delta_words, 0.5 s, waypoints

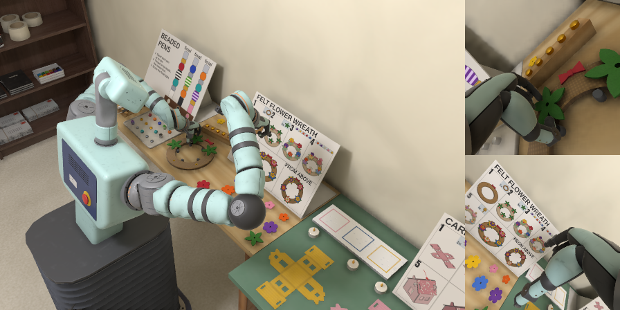R 77 893 1070, 0 100 0, 77 0 64, 61, tips 13 -11 103, 13 89 104, 5 37 63. L -163 1242 1501, 4 100 6, -54 7 -84, 21, tips 14 -15 90, 14 -60 92, 5 -36 59. Base. Camera 1253, 0 66 75, 100 0 0

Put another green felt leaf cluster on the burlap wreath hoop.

R right 0 close 1t500500500i501500500m500500500 L up 8 open 6t499504500i500497500m500500500
